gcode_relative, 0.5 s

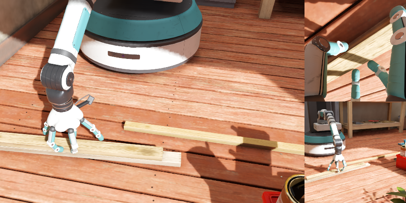R 756 -58 45, 0 -1 -100, 100 8 0, 54, tips 0 -35 146, 93 -32 143, 19 29 146, -20 29 146, -93 -32 143. Camera 1383 311 753, -78 -13 -62, -19 98 3

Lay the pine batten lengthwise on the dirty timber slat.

G91 G1 X-22.6 Y83.6 Z45.5 A0.9 B-0.1 C-0.5 S44.9
M100 (thumb) 0.0 9.3 -2.0
M100 (index) 10.0 -1.8 -6.6
M100 (middle) -4.4 -7.2 -1.3
M100 (ring) 4.2 -7.1 -1.0
M100 (little) -10.3 -1.5 -6.6
